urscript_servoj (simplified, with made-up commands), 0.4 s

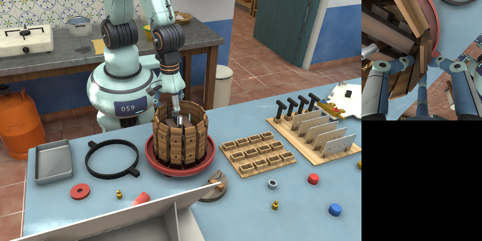R joints -12 9 125 -3 36 -165, 366 82 135, 4 1 -100, -100 1 -4, 28, tips 0 -25 146, 17 12 145, -17 12 145. Torso joints 280. Base. Camera 1129 -180 687, -75 29 -59, 36 93 1
servoj([-0.2141, 0.1626, 2.1798, -0.0445, 0.6279, -2.8874])
rq_move(205)
set_thumb([0.000, -0.025, 0.146])
set_index([0.017, 0.012, 0.145])
set_middle([-0.017, 0.012, 0.145])
set_torso([0.280])
set_base([0.000, 0.000, 0.0000])

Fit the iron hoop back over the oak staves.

servoj([-0.2149, 0.0667, 2.1325, -0.0399, 0.7702, -2.8591])
rq_move(148)
set_thumb([0.000, -0.044, 0.147])
set_index([0.038, 0.022, 0.147])
set_middle([-0.037, 0.022, 0.147])
